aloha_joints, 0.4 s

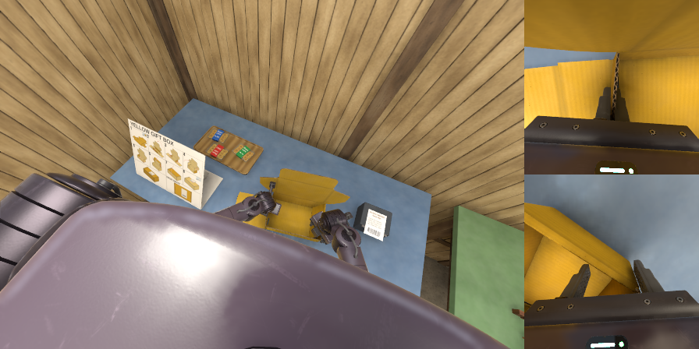R joints -8 9 -21 83 -14 -70 76, 360 -128 52, 3 0 -100, -65 -76 -2, 68. L joints -1 14 -39 74 -1 -52 42, 397 106 17, 27 0 -96, -1 -100 0, 3. Torso joints 945. Base. Camera 111 25 878, 45 18 -88, 38 -93 0
[-0.013, 0.250, -0.688, 1.288, -0.012, -0.910, 0.726, 0.02, -0.144, 0.152, -0.372, 1.456, -0.240, -1.228, 1.327, 0.62, 0.945, 0.000, 0.000, 0.000]

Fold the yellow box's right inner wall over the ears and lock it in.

[-0.007, 0.241, -0.677, 1.258, -0.038, -0.899, 0.721, 0.00, -0.076, 0.233, -0.464, 1.406, -0.305, -1.114, 1.188, 0.43, 0.944, 0.000, 0.000, 0.000]
